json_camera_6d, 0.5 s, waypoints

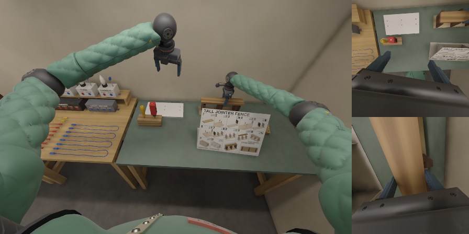R 394 -132 1077, 0 67 74, 6 -74 67, 70. L -37 -235 673, 2 46 89, 94 29 -17, 100. Base. Camera 860, 0 -67 -74
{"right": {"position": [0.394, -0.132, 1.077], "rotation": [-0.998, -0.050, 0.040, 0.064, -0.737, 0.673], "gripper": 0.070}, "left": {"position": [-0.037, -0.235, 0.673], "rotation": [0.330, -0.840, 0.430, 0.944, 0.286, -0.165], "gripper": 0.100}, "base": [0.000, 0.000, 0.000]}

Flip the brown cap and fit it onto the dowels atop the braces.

{"right": {"position": [0.395, -0.125, 1.080], "rotation": [-0.998, -0.047, 0.041, 0.063, -0.739, 0.671], "gripper": 0.060}, "left": {"position": [-0.037, -0.235, 0.671], "rotation": [0.331, -0.840, 0.429, 0.944, 0.287, -0.165], "gripper": 0.100}, "base": [0.000, 0.000, 0.000]}
